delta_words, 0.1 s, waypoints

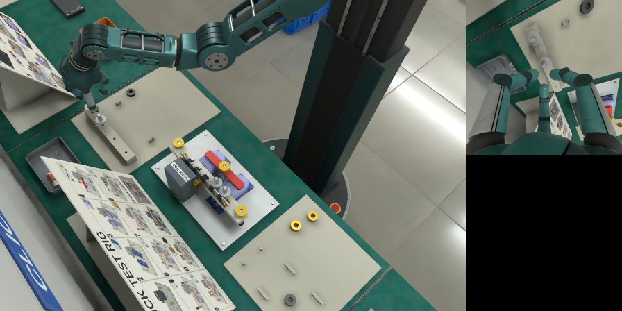R -350 905 693, 0 100 0, 98 0 -20, 23, tips 0 -20 152, 17 10 152, -17 10 152. Base. Camera 1051, 3 86 50, 100 -3 0

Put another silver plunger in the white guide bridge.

R down 17 cw 1 close 1t500500500i500500500m500500500 B500500500
